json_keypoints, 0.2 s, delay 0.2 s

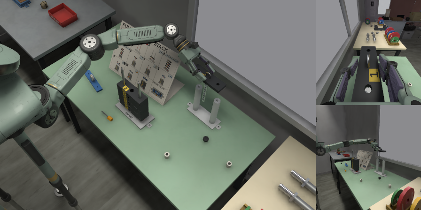R 868 -354 335, 1 -90 -43, -100 -1 0, 54. Base. Camera 86 -882 1418, 39 42 -82, 73 -69 -1
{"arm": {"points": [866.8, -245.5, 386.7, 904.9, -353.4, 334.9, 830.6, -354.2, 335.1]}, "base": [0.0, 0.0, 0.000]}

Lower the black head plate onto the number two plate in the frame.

{"arm": {"points": [791.4, -172.6, 421.2, 824.6, -281.1, 370.4, 759.7, -281.6, 370.5]}, "base": [0.0, 0.1, 0.000]}
